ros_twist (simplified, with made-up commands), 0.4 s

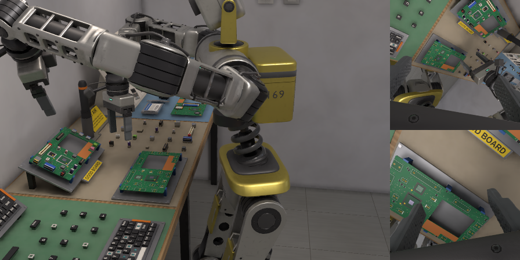R 344 -126 992, 2 10 -99, 51 -86 -8, 83. L 474 180 1243, -9 -54 -83, 16 -83 53, 110. Base. Camera 263 1163 1569, -10 -91 -41, -99 12 -2

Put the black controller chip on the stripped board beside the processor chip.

right_twist: {linear: {x: 0.182, y: -0.198, z: 0.001}, angular: {x: -0.04, y: 0.19, z: -1.57}}
right_gripper: {position: 0.083}
left_twist: {linear: {x: 0.000, y: 0.000, z: 0.000}, angular: {x: 0.00, y: 0.00, z: 0.00}}
left_gripper: {position: 0.110}
cmd_vel: {linear: {x: 0.000, y: 0.000}, angular: {z: 0.000}}
